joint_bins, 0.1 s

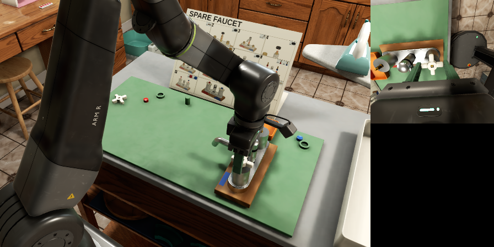R joints 16 36 95 0 49 70, 478 -189 131, 0 0 -100, -100 -7 0, 57. Torso joints 491. Base. Camera -39 -360 715, 63 41 -66, 55 -84 0

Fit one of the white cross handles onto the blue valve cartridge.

128 129 128 128 127 128 109 128 128 128 128
